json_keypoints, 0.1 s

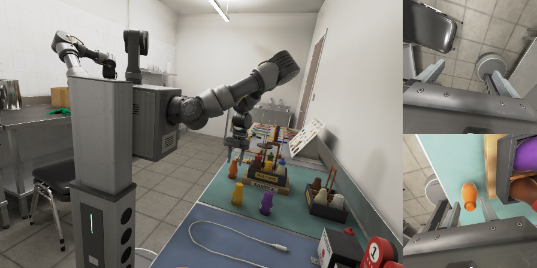R 291 -414 87, -14 0 -99, -2 -100 0, 46. L 416 478 236, 0 0 -100, 0 -100 0, 110. Base. Camera -633 -534 462, 92 30 -27, 34 -93 10
{"right": {"points": [307.9, -414.0, 206.3, 292.1, -380.9, 87.3, 290.9, -446.9, 87.4]}, "left": {"points": [415.8, 478.0, 356.2, 415.8, 413.0, 236.2, 415.8, 543.0, 236.2]}, "base": [0.0, 0.0, 0.000]}

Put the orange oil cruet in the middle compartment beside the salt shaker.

{"right": {"points": [308.0, -414.1, 206.1, 292.0, -394.0, 87.2, 291.2, -434.0, 87.3]}, "left": {"points": [416.0, 477.7, 356.3, 416.0, 412.7, 236.2, 416.0, 542.7, 236.3]}, "base": [-0.1, 0.0, 0.000]}
